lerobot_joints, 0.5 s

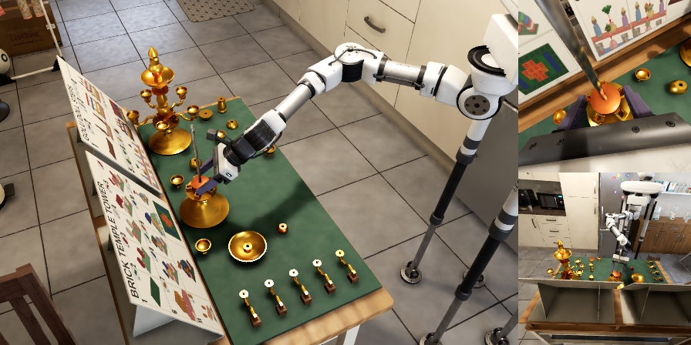R joints 31 91 -100 81 -129 50 63, 987 106 140, 74 8 -67, 11 -99 0, 66. Torso joints 671. Base. Camera 810 992 1058, 1 -71 -71, -100 -1 -1
{"j1.pos": 31.4, "j2.pos": 91.1, "j3.pos": -100.5, "j4.pos": 81.2, "j5.pos": -129.4, "j6.pos": 49.5, "j7.pos": 62.6, "grip.pos": 60, "t1.pos": 670.6, "forward.pos": 0.0, "left.pos": 0.0, "turn_left.pos": 0.0}

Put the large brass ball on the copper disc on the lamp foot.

{"j1.pos": 39.4, "j2.pos": 93.9, "j3.pos": -99.1, "j4.pos": 91.9, "j5.pos": -130.6, "j6.pos": 56.5, "j7.pos": 69.4, "grip.pos": 52, "t1.pos": 670.5, "forward.pos": 0.0, "left.pos": 0.1, "turn_left.pos": 0.0}
